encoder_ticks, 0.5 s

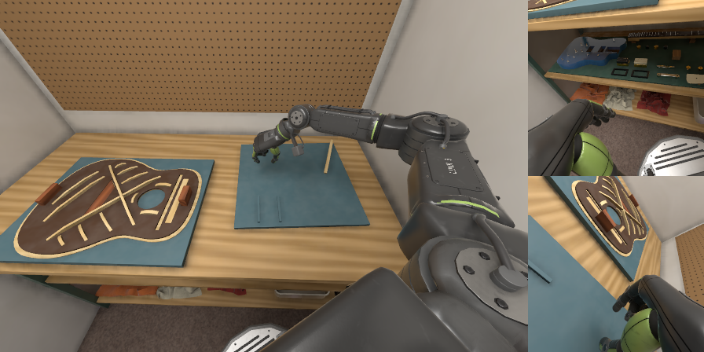R joints 84 60 -93 85 104 -44 -50, 564 -301 962, 22 -11 -97, 47 88 0, 26, tips 15 17 125, 15 72 126, 7 43 74, -10 40 66, -21 40 59. L joints -60 8 14 135 38 -47 1, 146 220 773, -8 -38 -92, -98 -13 14, 96, tips 15 12 123, 21 -106 124, 4 -106 125, -13 -107 122, -28 -104 102. Torso joints 464. Base. Head -29 46. Camera 91 -40 1436, 61 -33 -72, -48 -88 0
2998,2729,987,3014,3236,1544,1480,26,15,17,125,15,72,126,7,43,74,-10,40,66,-21,40,59,1365,2135,2209,3581,2478,1516,2059,96,15,12,123,21,-106,124,4,-106,125,-13,-107,122,-28,-104,102,464,0,0,2048,1722,2568

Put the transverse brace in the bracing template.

2981,2813,1011,2902,3348,1508,1289,12,15,28,124,15,64,125,7,43,74,-11,40,66,-21,40,59,1363,2135,2211,3588,2478,1511,2062,96,15,12,123,21,-106,124,4,-106,125,-13,-107,122,-28,-104,102,461,0,0,2048,1724,2568
